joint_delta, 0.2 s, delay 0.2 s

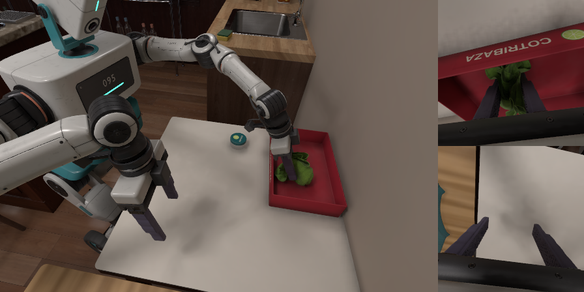R joints 114 52 -95 103 -78 93 -145, 478 -241 127, 17 5 -98, -28 96 0, 90. L joints 102 2 -118 41 -81 64 -131, 723 94 30, 44 7 -90, -15 99 0, 35. Torso joints 210. Base. Camera 673 -439 595, -26 67 -70, 92 40 4

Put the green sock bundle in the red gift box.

L499500500499500499500572 B500500500
